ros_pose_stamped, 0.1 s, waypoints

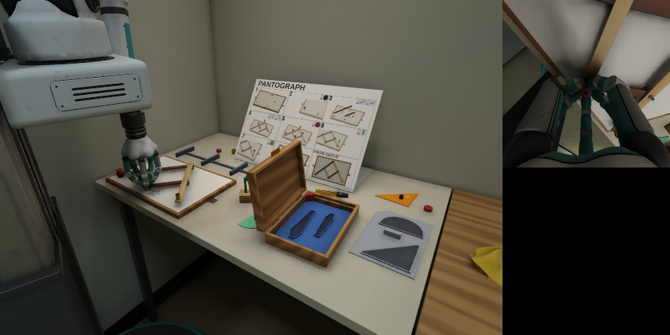R 194 279 833, 0 0 -100, 43 -90 0, 17, tips 0 -17 146, 16 -5 147, 10 13 146, -10 13 147, -16 -5 146. Base. Camera 35 -615 1266, 48 76 -43, 84 -54 -2
pose: {position: {x: 0.1941, y: 0.2790, z: 0.8325}, orientation: {x: 0.975, y: 0.222, z: -0.001, w: 0.001}}
gripper: {position: 0.0171}
thumb: {thumb_x: 0.0000, thumb_y: -0.0170, thumb_z: 0.1462}
index: {index_x: 0.0158, index_y: -0.0050, index_z: 0.1466}
middle: {middle_x: 0.0096, middle_y: 0.0132, middle_z: 0.1461}
ring: {ring_x: -0.0098, ring_y: 0.0131, ring_z: 0.1466}
little: {little_x: -0.0160, little_y: -0.0054, little_z: 0.1458}
base: {forward: 0.0000, left: 0.0000, turn_left: 0.000}

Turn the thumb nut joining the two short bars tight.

pose: {position: {x: 0.1939, y: 0.2793, z: 0.8327}, orientation: {x: 0.995, y: -0.096, z: 0.000, w: 0.001}}
gripper: {position: 0.0195}
thumb: {thumb_x: 0.0000, thumb_y: -0.0180, thumb_z: 0.1462}
index: {index_x: 0.0160, index_y: -0.0050, index_z: 0.1457}
middle: {middle_x: 0.0093, middle_y: 0.0137, middle_z: 0.1462}
ring: {ring_x: -0.0108, ring_y: 0.0137, ring_z: 0.1467}
little: {little_x: -0.0169, little_y: -0.0053, little_z: 0.1458}
base: {forward: 0.0001, left: 0.0006, turn_left: 0.000}
